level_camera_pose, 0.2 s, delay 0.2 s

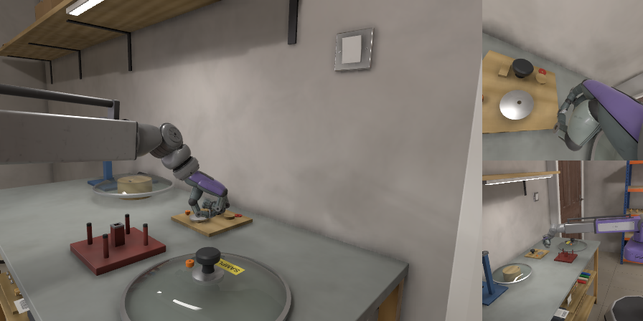R -71 268 743, 0 100 0, 97 0 25, 0, tips 18 37 105, 20 56 104, 7 32 77, -8 29 70, -17 31 61. Base. Camera 309, 0 15 99, 100 -2 0
R482567436500600500597500525000t500500500i500500500m500500500r500500500l500500500 B500500500

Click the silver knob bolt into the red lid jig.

R482565436t499504497i500495498m500500497r500500495l500500498
